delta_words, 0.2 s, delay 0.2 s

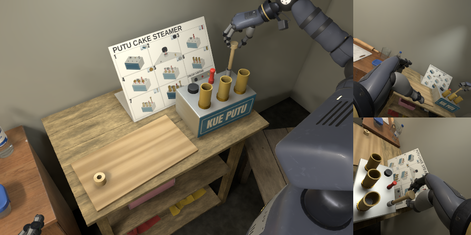R 218 589 881, -16 98 13, -99 -16 3, 23, tips 15 28 124, 23 65 125, 6 65 125, -10 43 56, -22 42 50. L -160 459 147, 37 32 87, 89 16 -43, 96, tips 15 12 123, 21 -106 124, 4 -106 125, -13 -107 122, -28 -104 102. Camera 859, 1 75 66, 100 -2 0

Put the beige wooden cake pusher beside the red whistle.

R left 1 down 8 tipaway 0 close 15t501517495i499492498m500492497r499500501l501500500 L left 1 tipaway 0
